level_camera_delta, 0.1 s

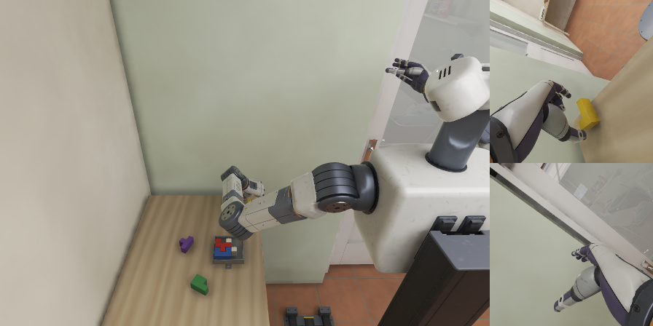R 525 294 1028, -81 -7 58, 58 -2 81, 96, tips 15 -12 123, 21 106 124, 4 106 125, -13 107 122, -28 104 102. L 66 922 1027, 0 91 42, -100 0 1, 53, tips 15 0 124, 15 -93 125, 6 -44 74, -10 -40 66, -21 -39 59. Camera 984, 1 57 82, 100 -2 0

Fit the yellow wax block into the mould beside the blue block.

R500500500 L499518500500500500501t500500500i500500500m500500499r500500500l500500500
